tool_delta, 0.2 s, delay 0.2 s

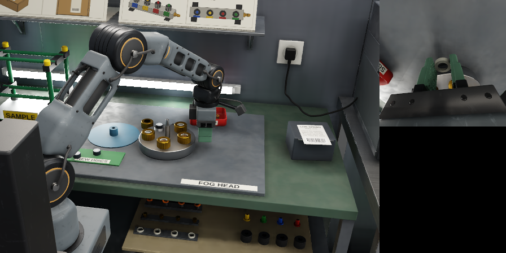R 61 643 1171, 0 100 0, 0 0 -100, 27. Base. Camera 698, 1 47 88, 100 -3 0

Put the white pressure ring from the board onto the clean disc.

R429457466500500500495
